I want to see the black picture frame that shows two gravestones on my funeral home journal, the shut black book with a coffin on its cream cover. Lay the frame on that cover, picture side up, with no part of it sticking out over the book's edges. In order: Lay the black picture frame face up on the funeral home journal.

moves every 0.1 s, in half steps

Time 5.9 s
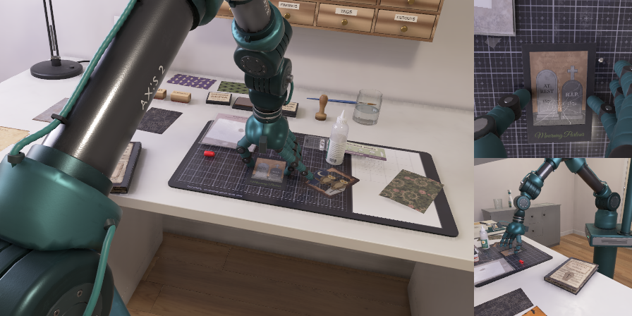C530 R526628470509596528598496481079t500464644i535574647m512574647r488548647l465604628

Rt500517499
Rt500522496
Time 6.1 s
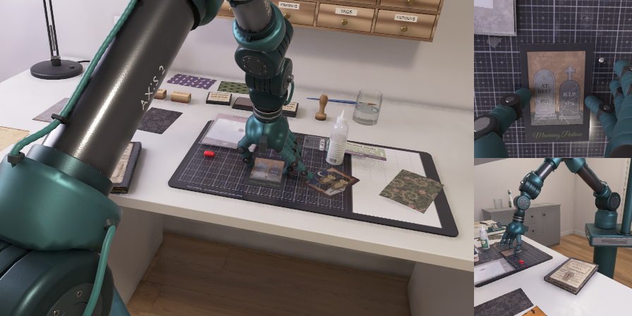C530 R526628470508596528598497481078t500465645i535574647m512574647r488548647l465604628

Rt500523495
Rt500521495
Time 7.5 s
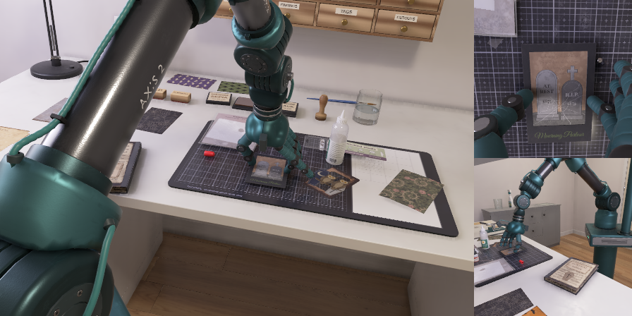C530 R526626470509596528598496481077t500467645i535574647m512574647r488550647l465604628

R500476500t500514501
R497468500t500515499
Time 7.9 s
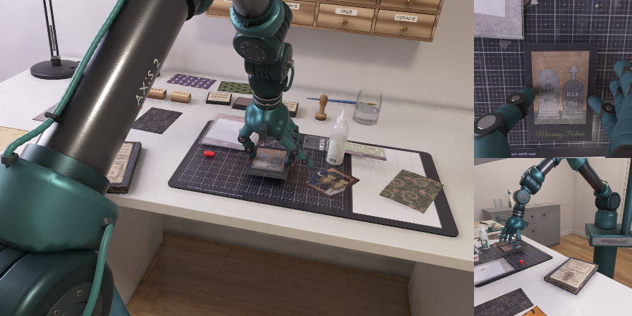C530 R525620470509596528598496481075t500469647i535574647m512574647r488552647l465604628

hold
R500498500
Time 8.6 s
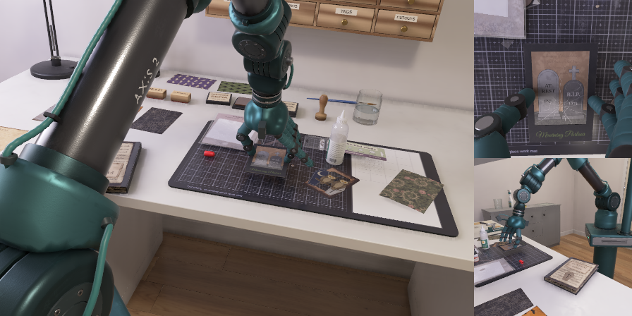C530 R524619470509596528598496482076t500469645i535574647m512574647r488552647l465604628

R423476498500494500500
R407480495500492500500
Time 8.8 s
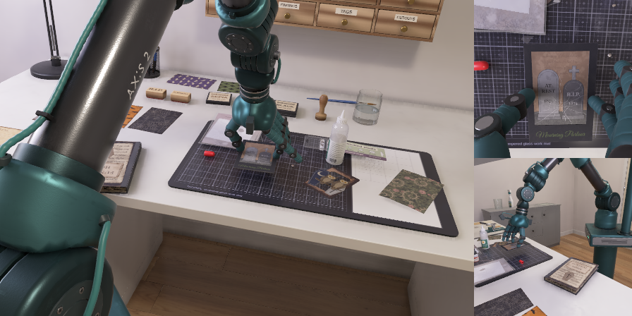C530 R516616470508596528599496484076t500469645i535574647m512574647r488552647l465604628

R400484494500492500500
R397486494500492500500
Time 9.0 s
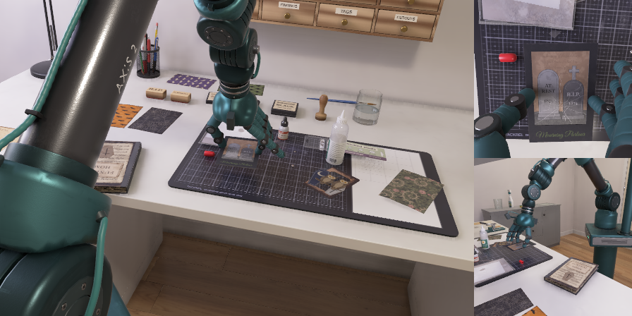C530 R508615469508596529599496486076t500469645i535574647m512574647r488552647l465604628

R396490496500490500500
R397492494500490500500
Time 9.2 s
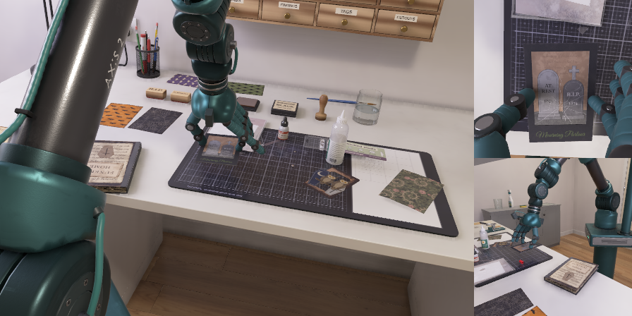C530 R494613469507595529599496490076t500469645i535574647m512574647r488552647l465604628

R397496494499492502500
R396498496499492502500
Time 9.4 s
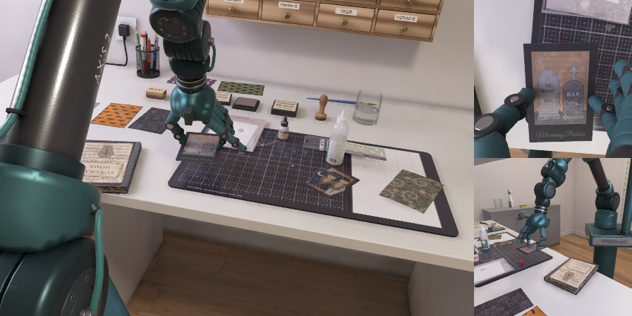C530 R483613468506595529600496493076t500469645i535574647m512574647r488552647l465604628

R396500496499492502500
R397502494500492500500
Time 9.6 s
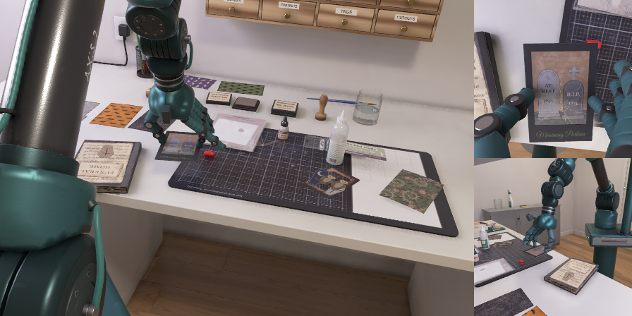C530 R475613468505596529600496495076t500469645i535574647m512574647r488552647l465604628

R397506494500492500500
R396510496500490500500
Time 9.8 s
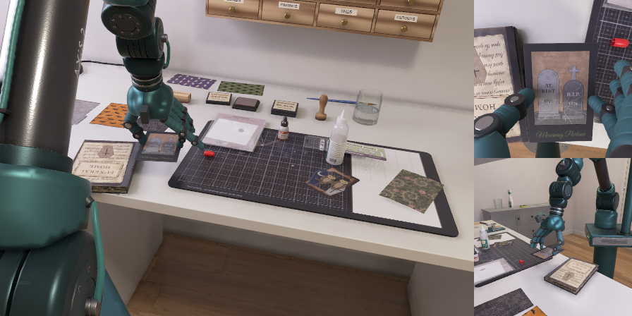C530 R464613467504596529600496498076t500469645i535574647m512574647r488552647l465604628

R396514496500490500500
R400518494500492500500
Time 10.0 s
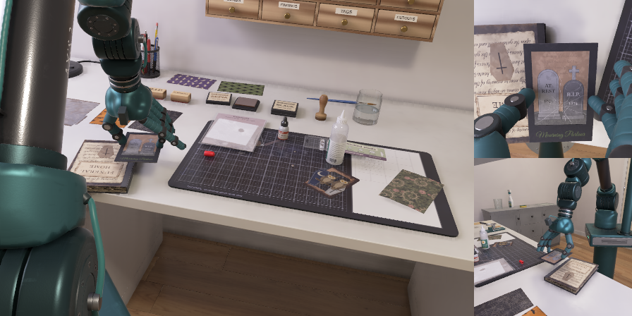C530 R453614467503596529600496502076t500469645i535574647m512574647r488552647l465604628

R413520495499494502500
R430524496
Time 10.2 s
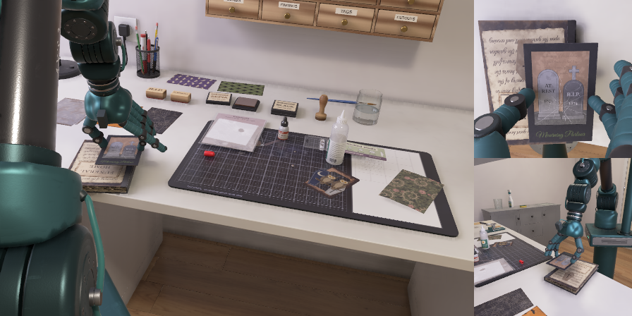C530 R440617466502596529600496505076t500469645i535574647m512574647r488552647l465604628

R449526499
R464530499
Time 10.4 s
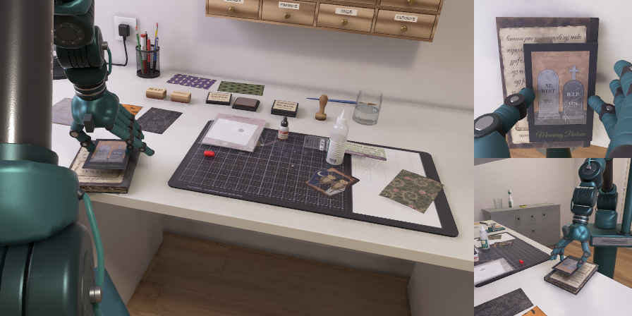C530 R436619466502596529600496505076t500469645i535574647m512574647r488552647l465604628

R484524500
R496520499
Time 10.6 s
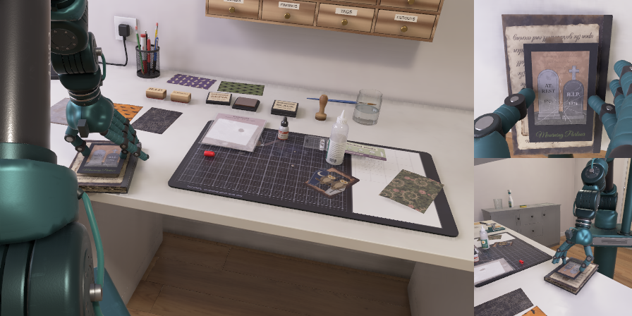C530 R432623466502596529600496505076t500469645i535574647m512574647r488552647l465604628

R500514500
R500510500
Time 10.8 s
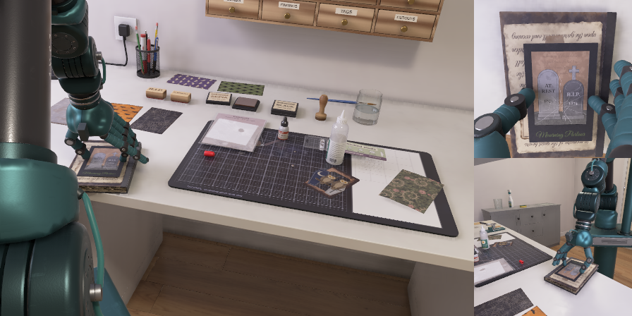C530 R432624465502596529600496505076t500469645i535574647m512574647r488552647l465604628

hold
R502504501501500498500t500497499
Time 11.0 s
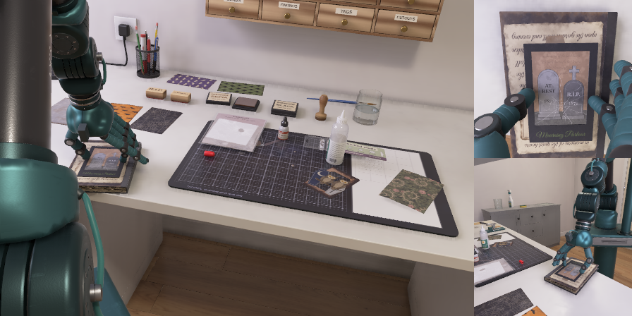C530 R432624465501596529600497505076t500469645i535574647m512574647r488552647l465604628

Rt500497497
Rt500497496
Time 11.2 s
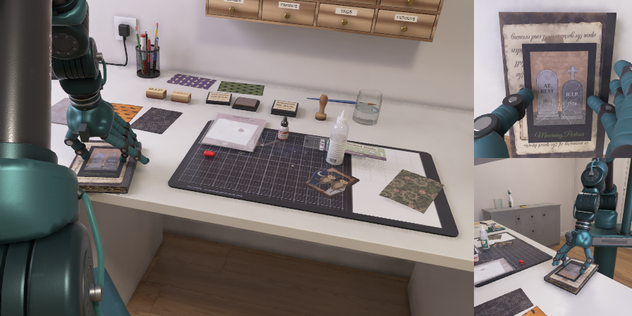C530 R433624466502596529600496505077t500466645i535574647m512574647r488549647l465604628

hold
Rt500505496
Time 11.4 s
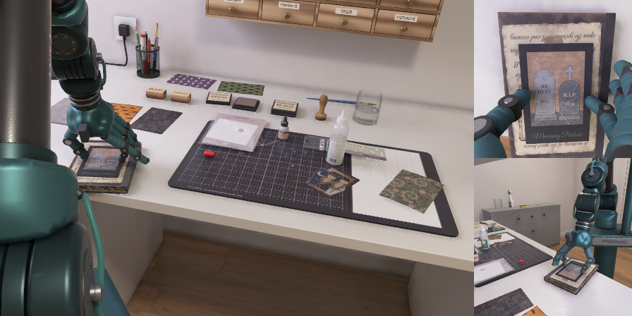C530 R433624466502596529600496505079t500463643i535574647m512574647r488547647l465604628

Rt500511497
Rt500503499r500499500
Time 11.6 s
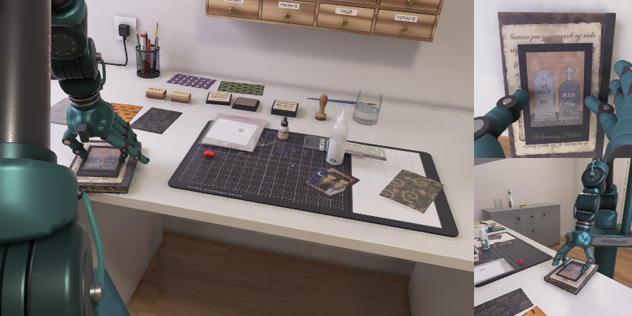C530 R433624466503596529600496505079t500463642i535574647m512574647r488547647l465604628

Rt500484501r500499500
Rt500480499r500499500
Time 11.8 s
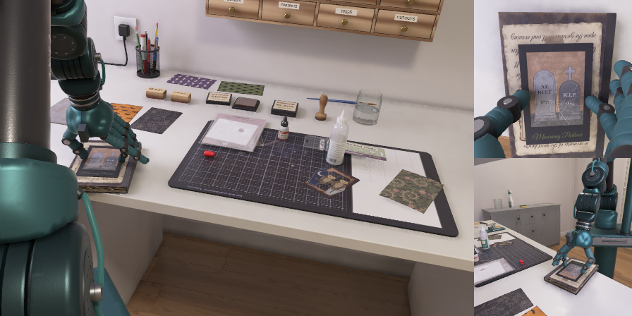C530 R433624466503596529600495505080t500463642i535574647m512574647r488548647l465604628

Rt500479499
Rt500489500
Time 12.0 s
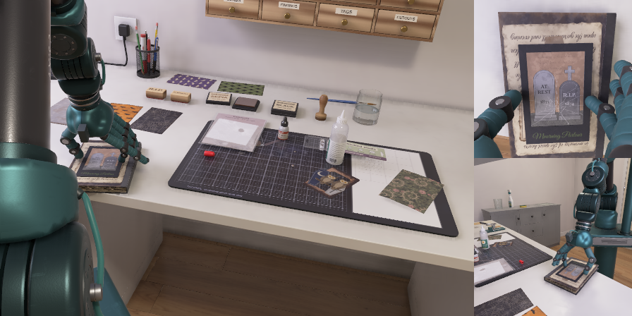C530 R433624466503596529600495505089t500453642i535574647m512574647r488548647l465604628

Rt500498501
Rt500502501
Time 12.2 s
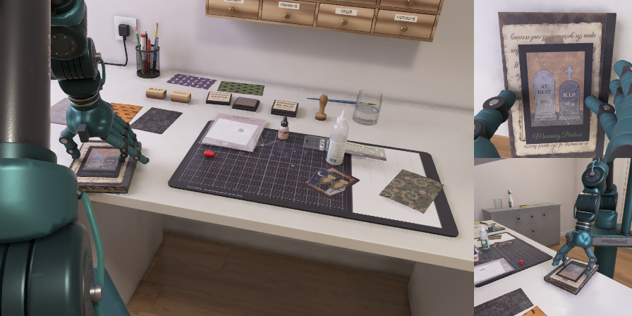C530 R433625466503596529600495505096t500446642i535574647m512574647r488548647l465604628

Rt500503501
hold
Rt500502501
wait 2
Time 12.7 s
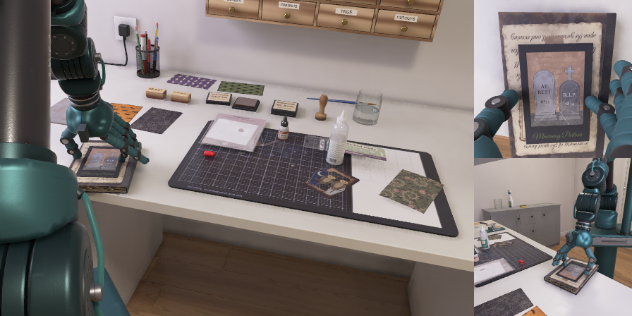C530 R432624466503596529600496505093t500449643i535574647m512574647r488548647l465604628

R500484500t500483501i500493499m500493499r500518499l500460518
R500466500t500479501i500495500m500495500r500525498l500464518
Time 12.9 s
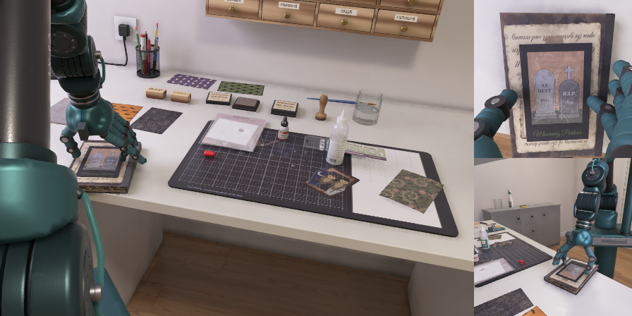C530 R432622466502596529600496505100t500444644i535570647m512570647r488555647l465587639

R500446497t500478501i500499500m500499500r500523499l500473514
R501436493t500484500i500506500m500506500r500511500l500496504
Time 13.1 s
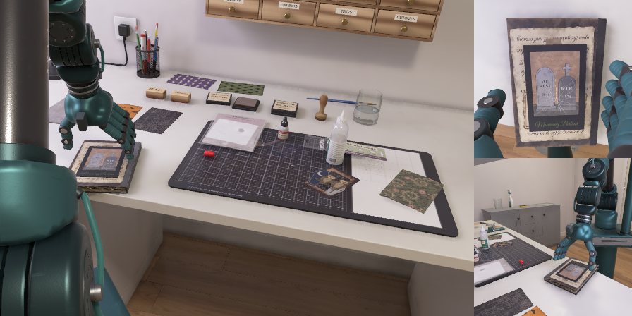C530 R432616465502595530600496505122t500431645i535570647m512570647r488571646l465571646

R502426491i500505500m500505500r500505500
R502422488t500496500
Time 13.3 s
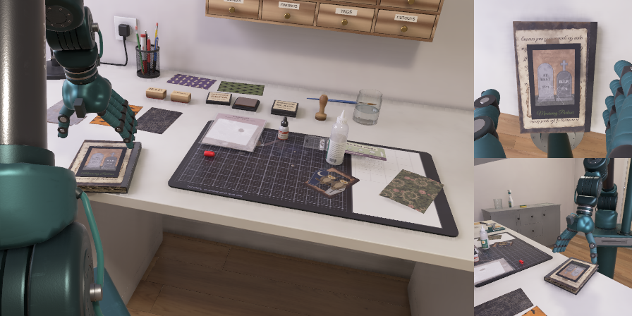C530 R433611464502596530600496505126t500426645i535574647m512574647r488573647l465574646

R502424486t500498500
R503440487
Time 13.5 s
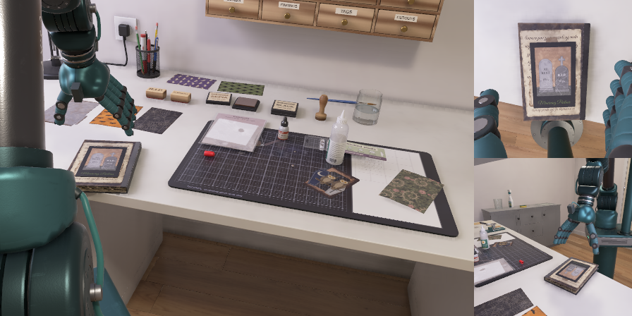C530 R433600463502595530600496505126t500425645i535574647m512574647r488574646l465574647

R501466493
hold
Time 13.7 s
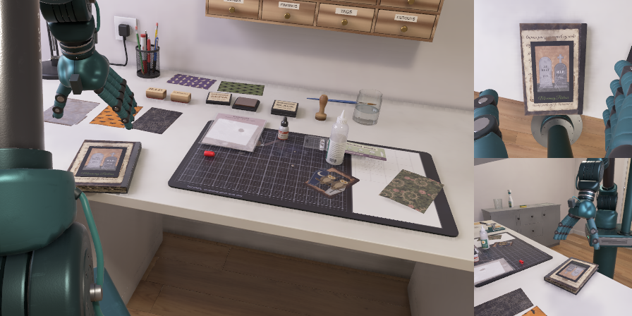C530 R433598462502595530600496505126t500424645i535574647m512574647r488574646l465574647

R500500500
hold
